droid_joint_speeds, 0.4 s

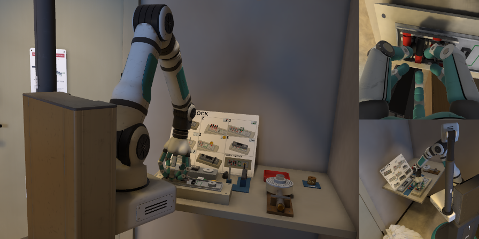R joints -23 19 123 8 44 123, 427 183 76, -13 5 -99, -27 -96 -2, 43, tips 0 -31 146, 26 -8 147, 18 25 146, -16 22 146, -26 -9 146. Torso joints 709. Base. Camera -437 -701 528, 70 69 -19, 71 -70 5

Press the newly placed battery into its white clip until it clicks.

[-0.12, -0.01, -0.09, -0.53, 0.17, 0.45, 0.73, 0.000, 0.022, -0.003, 0.000, 0.000, 0.000, -0.010, -0.016, -0.005, 0.000, 0.000, 0.000, 0.000, 0.000, 0.000, 0.000, 0.000, 0.000, 0.000]
